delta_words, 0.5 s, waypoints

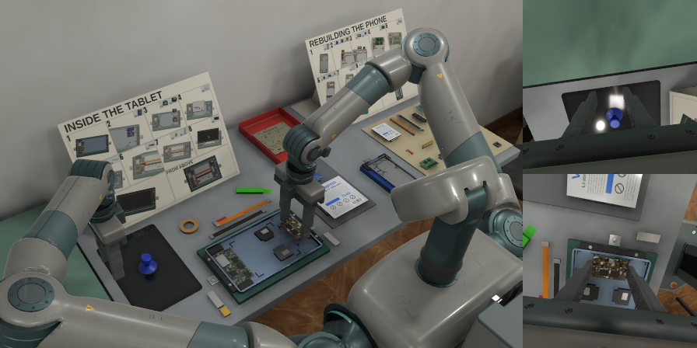R 114 982 914, 0 100 0, 61 0 -79, 67. L -303 953 756, 0 100 -1, -59 0 81, 50. Camera 1022, 2 66 75, 100 -3 0

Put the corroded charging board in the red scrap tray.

R right 4 up 22 away 114 ccw 33 close 10 L right 0 tipaway 0
